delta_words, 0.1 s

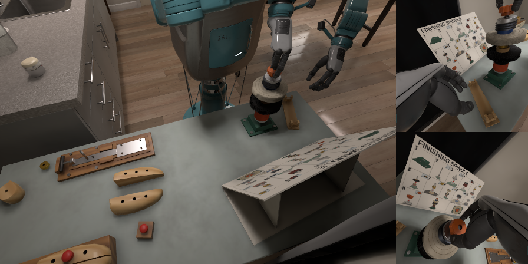R 211 394 524, -1 100 0, -15 0 -99, 23, tips 15 20 124, 15 71 125, 6 45 62. L 401 531 618, -46 89 0, 0 0 100, 33, tips 15 -23 124, 23 -71 125, 7 -71 125. Base. Camera 661, -4 80 60, 100 5 0

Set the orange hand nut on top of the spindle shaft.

R right 0 cw 5 open 1t500500500i500501500m500500500 L right 0 open 1t501499500i500500500m500499500
